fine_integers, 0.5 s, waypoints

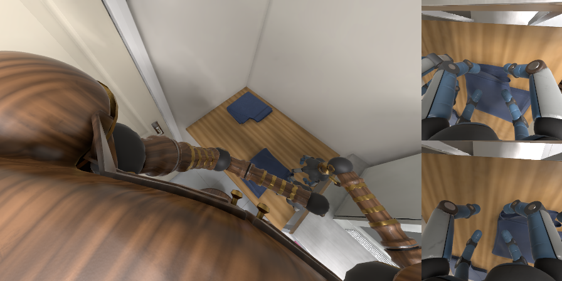R 547 -386 105, 20 1 -98, -46 89 -9, 78, tips 0 -49 179, 49 0 179, 0 49 179, -49 0 179. L 390 -339 105, 32 -4 -94, -84 -47 -27, 78, tips 0 49 179, 49 0 179, 0 -49 179, -48 0 179. Base. Camera 91 23 971, 39 21 -90, 46 -89 0
54706,-38606,10506,-7056,28625,-604,7768,0,-4864,17892,4898,-3,17878,14,4864,17922,-4894,-8,17888,38995,-33921,10523,-25450,15398,-4591,7803,0,4888,17899,4860,-15,17898,15,-4875,17892,-4826,-33,17923,0,0,0

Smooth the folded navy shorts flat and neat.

54792,-38336,10706,-7061,28622,-597,7781,0,-4876,17890,4846,-3,17867,14,4793,17911,-4843,-8,17877,39007,-33796,10532,-25443,15391,-4592,7816,0,4900,17898,4708,-15,17882,16,-4727,17880,-4821,48,17840,11,-13,13
